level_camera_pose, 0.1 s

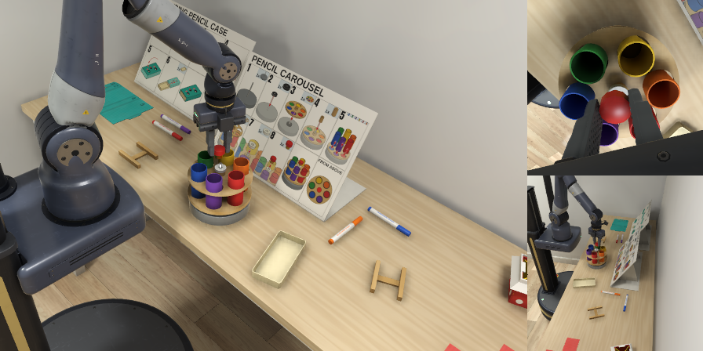R -55 736 992, 0 100 -1, 90 1 43, 29. Base. Camera 907, 5 63 77, 100 -7 0
R486684498500600499590501543029 B500500500

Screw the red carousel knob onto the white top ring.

R487684498500600499590501543023
